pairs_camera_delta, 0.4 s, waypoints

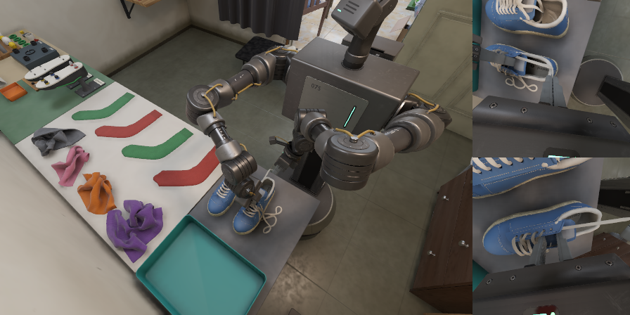R 76 163 881, 32 40 86, 53 -83 18, 21. L 163 55 899, -31 58 75, 57 -52 64, 0. Base. Camera 920, -4 -56 -83

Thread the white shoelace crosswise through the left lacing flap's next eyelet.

R: position x=+2 y=+9 z=-2 rotation rx=+0.0 ry=+0.0 rz=+0.1 grip=+1 | L: position x=+0 y=+0 z=+0 grip=+1 | base forward=+0 left=+0 turn_left=+0.0
